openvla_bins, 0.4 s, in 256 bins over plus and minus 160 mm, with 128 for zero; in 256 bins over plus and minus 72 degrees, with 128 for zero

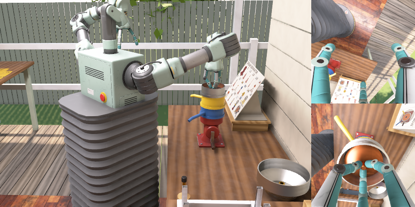R 303 -92 1699, 1 93 37, 93 12 -34, 9, tips 0 -11 146, 12 7 146, -11 6 146. L -187 -344 1862, 1 93 36, -77 -23 60, 142, tips 0 82 147, 70 -40 147, -71 -41 147. Base. Camera 861, -1 -93 -36

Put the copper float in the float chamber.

128 130 128 128 128 128 27 128 119 131 138 134 132 117 134 132 128 128 128 128 128 128 255 128 128 128 128 128 128 128 128 128 128 128 128
